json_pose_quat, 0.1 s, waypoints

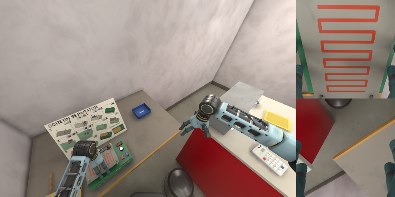R 418 -258 255, 0 0 -100, 0 100 0, 112, tips 19 -66 131, 19 66 131, -19 66 131, -19 -66 131. L 303 281 93, 0 0 -100, -80 -59 0, 112, tips 18 70 129, 19 -69 129, -19 -70 129, -19 70 129. Base. Head 0 43. Camera 135 -1 776, 73 0 -68, 0 -100 0
{"right": {"position": [0.418, -0.258, 0.255], "rotation": [0.000, 0.001, -1.000, 0.000], "gripper": 0.112, "thumb": [0.019, -0.066, 0.131], "index": [0.019, 0.066, 0.131], "middle": [-0.019, 0.066, 0.131], "ring": [-0.019, -0.066, 0.131]}, "left": {"position": [0.303, 0.281, 0.093], "rotation": [0.000, 0.893, -0.451, -0.002], "gripper": 0.112, "thumb": [0.018, 0.070, 0.129], "index": [0.019, -0.069, 0.129], "middle": [-0.019, -0.070, 0.129], "ring": [-0.019, 0.070, 0.129]}, "base": [0.000, 0.000, 0.000], "head": [0.000, 0.751]}

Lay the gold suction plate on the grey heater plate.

{"right": {"position": [0.419, -0.257, 0.254], "rotation": [0.002, 0.001, -1.000, 0.000]}, "left": {"position": [0.303, 0.281, 0.103], "rotation": [-0.003, 0.894, -0.447, 0.003], "middle": [-0.019, -0.069, 0.129]}, "base": [0.000, 0.001, -0.001], "head": [-0.004, 0.748]}
